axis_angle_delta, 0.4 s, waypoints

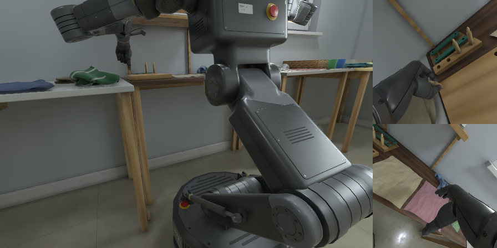R 398 -262 983, 0 0 -100, 100 0 0, 96, tips 15 -12 123, 21 106 124, 4 106 125, -13 107 122, -28 104 102. L 576 287 845, 2 0 -100, -100 1 -2, 0, tips 18 -36 124, 16 -57 125, 6 -45 63, -10 -43 56, -22 -42 51. Base. Camera -506 430 848, 86 -39 -32, -42 -91 -3

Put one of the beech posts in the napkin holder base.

right position: 0.2 0.0 -0.1; rotation: -0.55 0.83 0.00 0.2
left position: -0.1 0.0 -1.7; rotation: 0.15 0.99 0.01 1.1; thumb: 0.2 -3.5 -1.8; index: 0.8 3.6 -2.1; middle: 0.0 0.0 0.0; ring: 0.0 0.0 0.0; little: 0.0 0.0 0.0
base: 0.0 0.0 -0.1
